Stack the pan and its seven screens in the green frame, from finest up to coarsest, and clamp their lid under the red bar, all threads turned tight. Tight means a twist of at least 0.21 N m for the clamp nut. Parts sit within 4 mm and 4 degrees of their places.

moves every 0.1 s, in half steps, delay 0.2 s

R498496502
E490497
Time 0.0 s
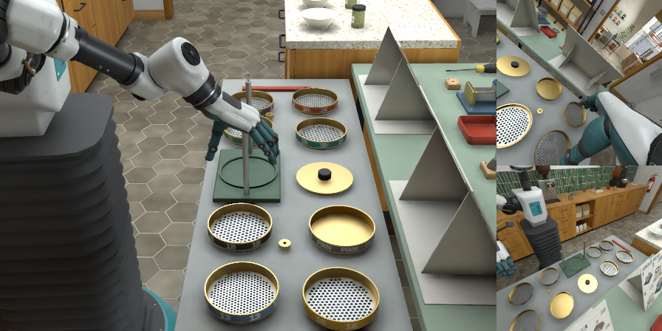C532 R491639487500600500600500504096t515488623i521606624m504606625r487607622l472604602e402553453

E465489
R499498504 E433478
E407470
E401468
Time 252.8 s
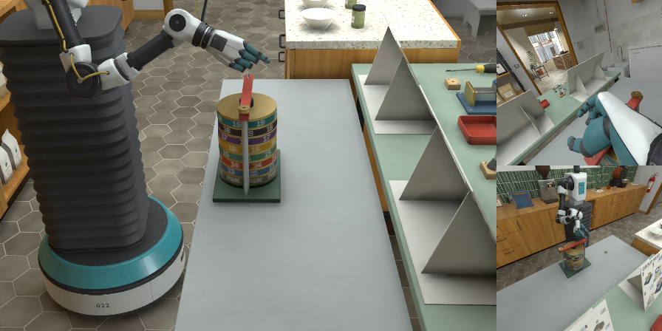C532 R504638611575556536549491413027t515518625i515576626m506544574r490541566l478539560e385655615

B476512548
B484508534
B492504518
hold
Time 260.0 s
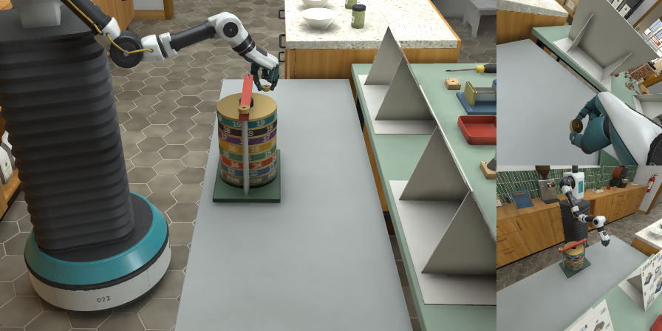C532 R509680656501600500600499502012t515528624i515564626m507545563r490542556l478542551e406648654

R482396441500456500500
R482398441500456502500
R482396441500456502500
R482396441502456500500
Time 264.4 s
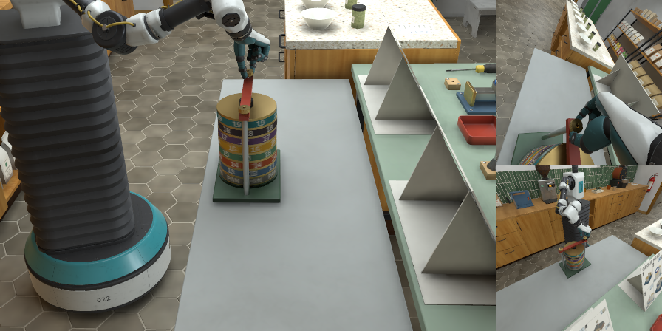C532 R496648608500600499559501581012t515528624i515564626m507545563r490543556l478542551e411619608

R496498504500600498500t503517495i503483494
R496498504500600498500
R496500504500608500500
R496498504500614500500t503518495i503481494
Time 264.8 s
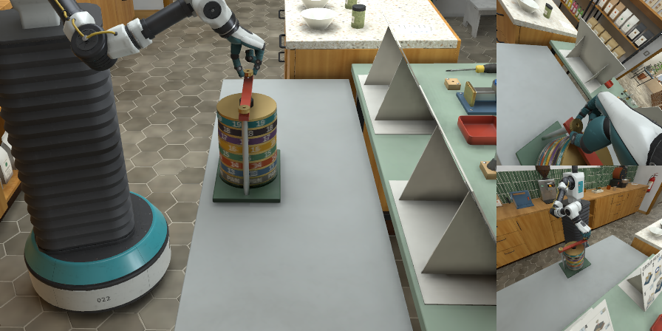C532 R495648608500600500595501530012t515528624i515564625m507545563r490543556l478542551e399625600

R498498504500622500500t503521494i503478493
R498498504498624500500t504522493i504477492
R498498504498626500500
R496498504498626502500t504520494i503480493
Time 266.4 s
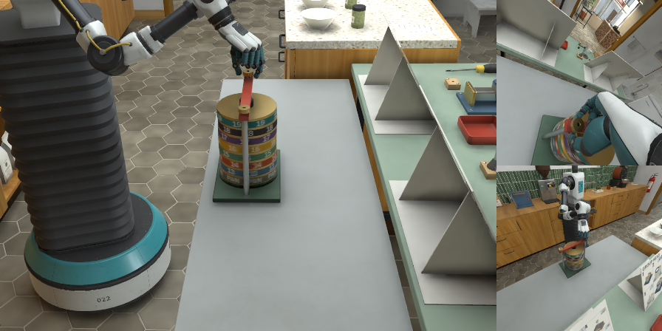C532 R495649608499600499594501465021t515522624i515572626m507543570r490540561l479539555e402638617

R496494502504394498500r500500502
R498494502504398500500r500500502
R500494500502400500500m500500501r500500502l501500502
R500496502502404500500t500505500i500495500r500500503l501500502
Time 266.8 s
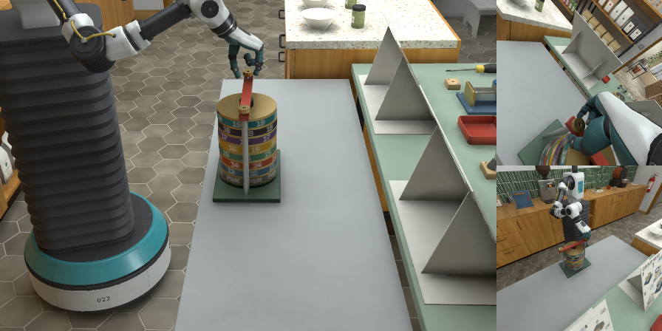C532 R495649608499600499595501531021t515522624i515572625m506544573r490540563l478539557e397627600

R500496502502410498500
R498494502500416498500t500505500i500495500l500500501
R496494502500452500500t500504500i500496500
R496494504500510500500t501510498i501489498m500500499r500500499
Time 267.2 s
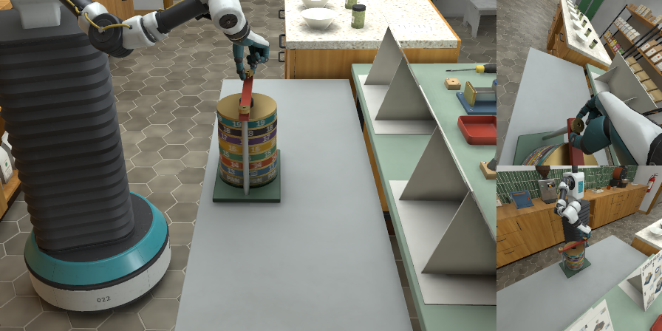C532 R495649608500600500552500585015t515526624i515568625m507543574r490540566l479539559e409620606

R494496501498558500500t502523492i503478492m500500497r500500497l500500498
R492496501498582500500t503530488i505473488l501500497
R494496503500592500500t503524492i504477491m500500497r500500497
R496494502502598498500t504519494i504479493m500500497r500500497l501501497
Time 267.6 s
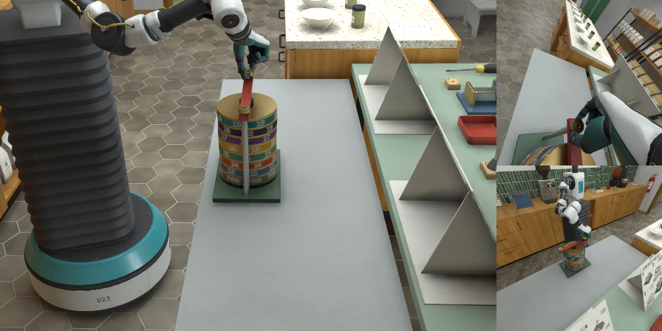C532 R495649608500600499559501580011t514529624i515565625m507544572r490540564l479539558e410620607

R496494504500600498500t504517494i503481493m500500497r500500497
R496496504500602498500t505515496i503484495m500500497r500500497l500500498
R498496504500608500500t505512497i502486496m500500497r500500497l500500498
R498494502500616500500t504511497i502487496m500500497l500500498
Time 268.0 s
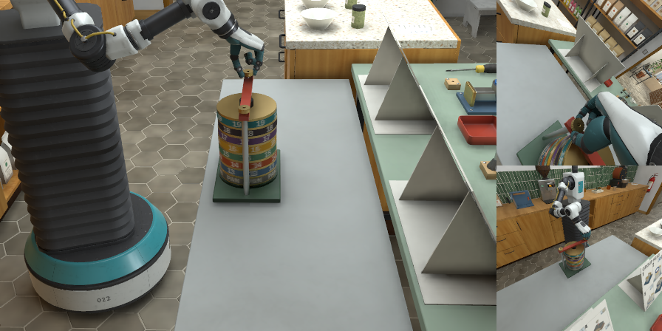C532 R495649608499600500596501528010t513529624i515566625m507544569r490540561l479540555e397626600

R498494502500622500500m500500497r500501497l500501498
R496496504498624500500i502486496m500500497
R496496504498626500500t502514496i502484495m500501498l500501499
R496494504498626502500t502516495i502482494r500501499l500501499
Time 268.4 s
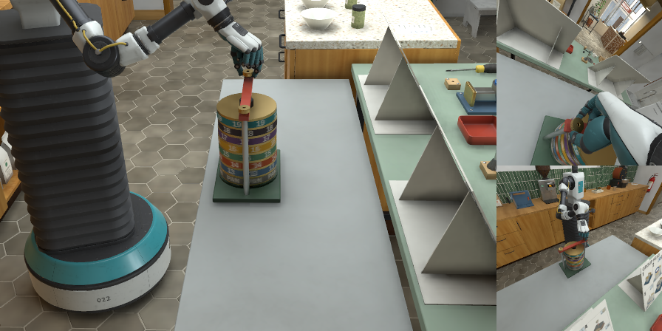C532 R495649608500600501589501454011t515529624i515566625m507544565r490541558l479540552e400637613

R496494504498624502500t503517494i502480493m500501499
R496494504498622502500t503517495i503481494
R496494504496566502500t501508498i501491498
R496494502498480500500t499500500i500501500m500500501
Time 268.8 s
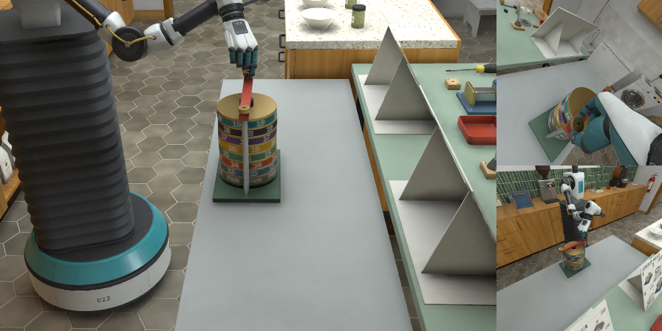C532 R495649608500600502526501403011t515529624i515565625m507545563r490542557l478541551e414637636

R496494502498408500500t499497500i500502500r500499500
R494494501500382500500t500495500i501504500
R496494500500378500500
R498496502500376500500
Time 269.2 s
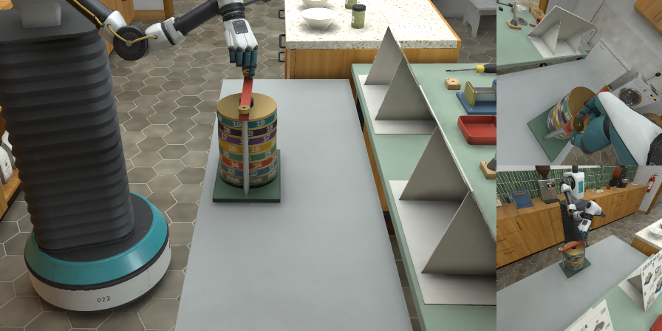C532 R495649608500600500542500409015t515527624i515569625m507545564r490541557l478541551e415637637

R500496504500376500500t500498500m500499504r500499502l500500502
R498496504502376500500m500498507r500499506l500499503
R498494502502382500500i499501500m500499507r500500505l501498506
R498494502502390498500m499500506r500500503
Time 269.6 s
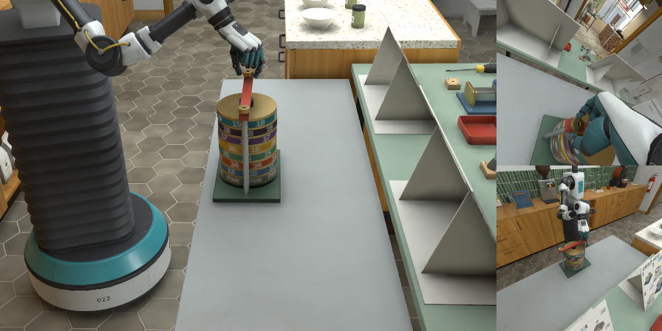C532 R495649608499600499595501470019t515523624i516571625m507544566r490540558l478541552e401638615

R500494502504396498500r500500502l500500503
R500494500504400500500r500500502l500500502
R500494498502402500500t500501501i500498500m500500502r500500504l500500502
R500496500502406500500t500503501i500495500
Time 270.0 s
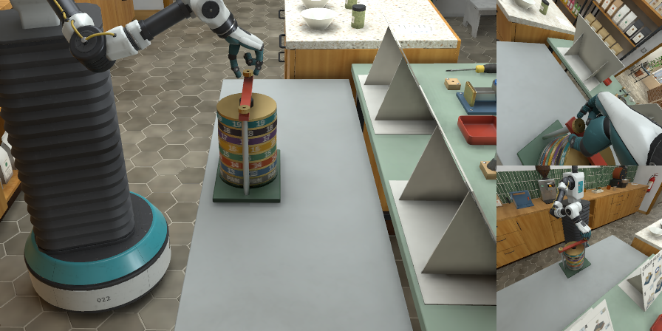C532 R495649609499600499591501542020t515523624i515572625m506543573r491540563l479540557e397627600

R498496502502412500500t500504500
R498496502500418500500t500505500i500495500
R496494502500462500500t501506499i501494499m500500499
R496494504500520500500t502518495i503482495m500500497r500500498l500500498
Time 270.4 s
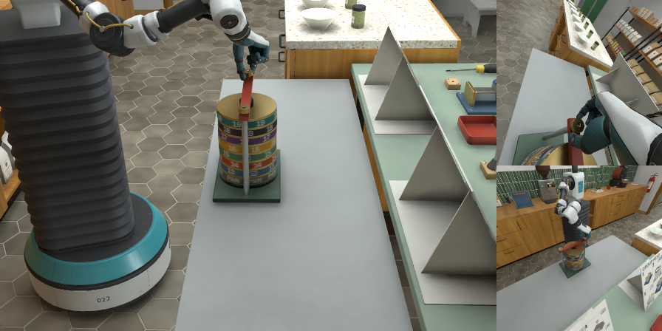C532 R495649608500600500550500587015t515526624i515568625m506543574r491540566l479539559e410620607

R494496501498566500500t503530488i505472488r500500497
R494494501498586498500m500500497l501500497
R494494503500594498500t504527490i505475490m500500497r500500497
R496494504500598498500t503524492i504476491m500500497r500500497l501501498
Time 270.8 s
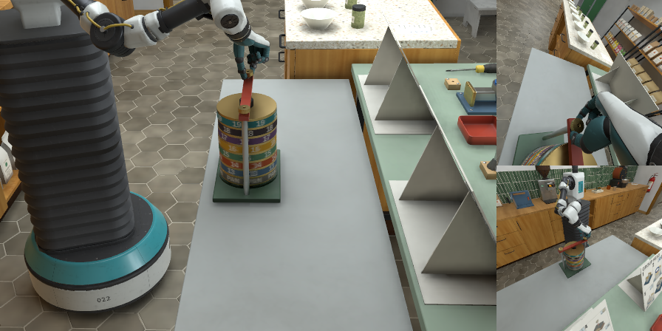C532 R495649608499600499556501583011t515528624i515565625m506543572r491540564l478539558e410620607

R496494504502600500500t504521493i503478492m500500497l500500498
R496494504500602500500t506519494i501480493m500500497r499500497l500500498
R498494502500608500500t505516496i502483495m500500497l500500498
R498494502498616500500t505514496i501485495m500500497r500501497l500501498
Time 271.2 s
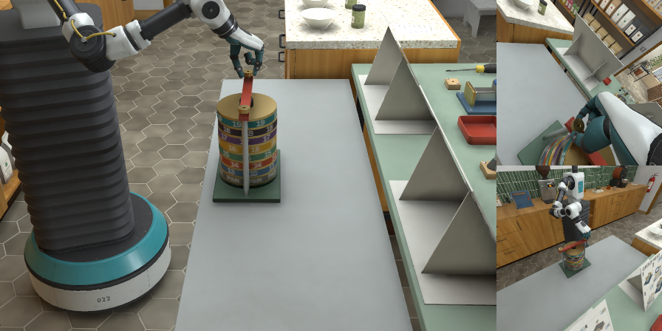C532 R495649608499600500597501525010t513529624i516565625m506543568r491540561l479540555e397626600

R496494502498622500500i501486496m500500497l500501498
R496494502498624500500t503512497i502487497m500501498r500501498l500501498
R496496502498626500500t501511497r500501498
R496496504498624500500m500501499l500501499
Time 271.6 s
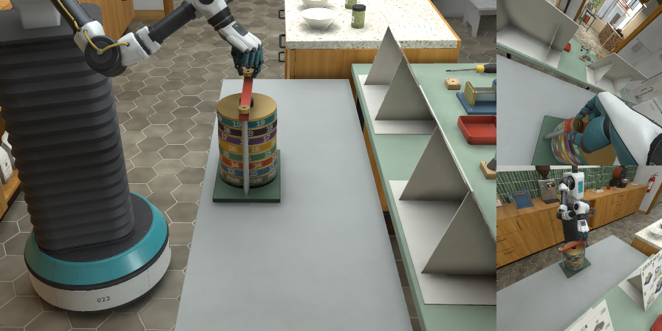C532 R495649608500600501587501450011t516529624i515566625m506543564r490541558l479541552e401637614

R496494504498624502500i502488496m500501499r499501499
R496494504498622502500t501510498i502489497r499502499
R496494504496588502500t501509498i501490497
R496494504496542502500t501512497i501487496
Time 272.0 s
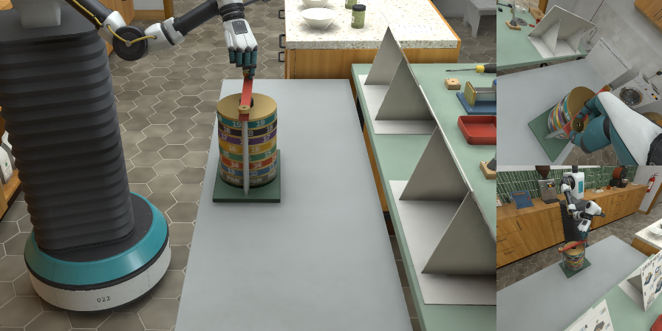C532 R495649608501600502522501402012t516529624i515566625m506545563r490542556l478542551e415637637

Rt502513497i502486496
hold
Ri502486496
Rt501512496
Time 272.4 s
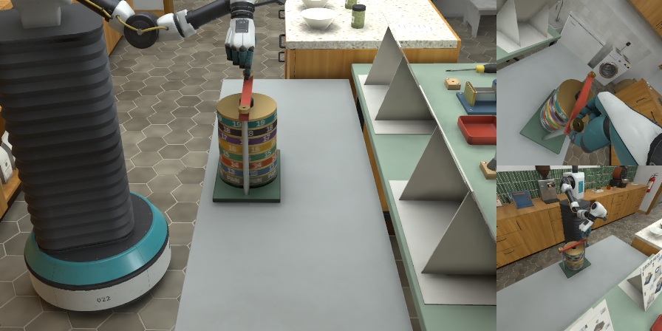C532 R495649608500600500494500400012t516529624i515566625m506545562r490543556l478542551e422630644

hold
R496494502500494500500t500508498i501490498
R496494502502456500500t500503500i501497500
R496494502502412500500t500499500i500501500
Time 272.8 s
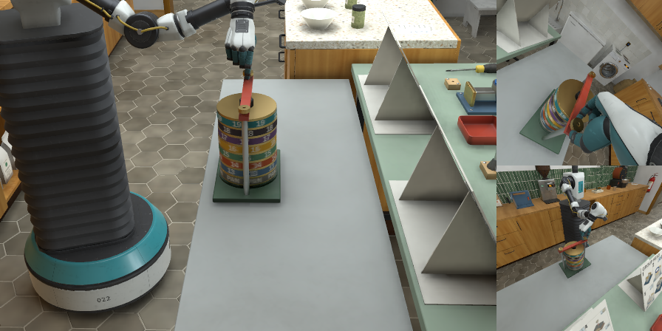C532 R495649608500600500494500400012t516529624i515566625m506545562r490543556l478542551e422630644

R496496500500384500500t500496500i501502499
R496496500500378498500t500495500i501504499
R498496500500376498500t499494500i500504500m500499505r500498504l501498503
R498496502500378500500t499496500i499503500m500498507r500499504l500499503
